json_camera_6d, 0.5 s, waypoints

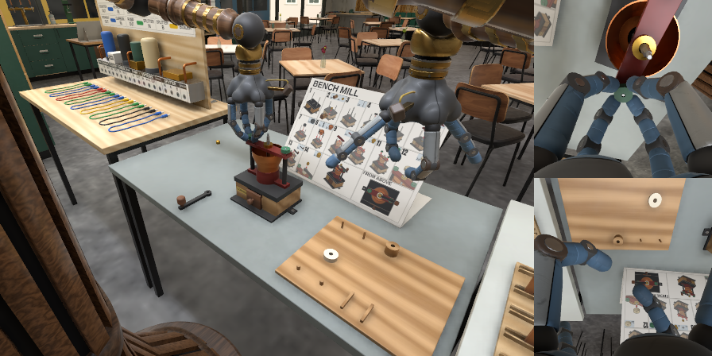R 273 -20 600, 0 85 52, -6 -52 85, 46, tips 0 -33 163, 146 0 158, 0 33 163, -146 0 158. L -46 -133 900, 0 85 52, 42 47 -77, 20, tips 0 20 179, 20 -1 178, -1 -19 179, -20 0 179. Base. Camera 1343, 0 -85 -52
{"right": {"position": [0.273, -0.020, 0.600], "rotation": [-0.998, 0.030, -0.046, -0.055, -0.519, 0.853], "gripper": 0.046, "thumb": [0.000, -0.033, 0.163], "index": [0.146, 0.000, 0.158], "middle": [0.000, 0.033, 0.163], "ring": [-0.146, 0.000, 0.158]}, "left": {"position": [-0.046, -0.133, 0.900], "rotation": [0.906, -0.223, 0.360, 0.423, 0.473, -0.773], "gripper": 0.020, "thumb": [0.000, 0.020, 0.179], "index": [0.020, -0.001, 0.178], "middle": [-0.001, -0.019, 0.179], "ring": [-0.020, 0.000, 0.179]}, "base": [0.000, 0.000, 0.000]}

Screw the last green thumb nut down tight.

{"right": {"position": [0.273, -0.020, 0.600], "rotation": [-0.998, 0.032, -0.046, -0.056, -0.519, 0.853], "gripper": 0.046, "thumb": [0.000, -0.033, 0.163], "index": [0.146, 0.000, 0.158], "middle": [0.000, 0.033, 0.163], "ring": [-0.145, 0.000, 0.158]}, "left": {"position": [-0.046, -0.133, 0.901], "rotation": [0.907, 0.218, -0.362, -0.422, 0.474, -0.773], "gripper": 0.005, "thumb": [0.000, 0.010, 0.174], "index": [0.008, -0.001, 0.172], "middle": [0.000, -0.007, 0.172], "ring": [-0.007, -0.001, 0.172]}, "base": [0.000, 0.000, 0.000]}
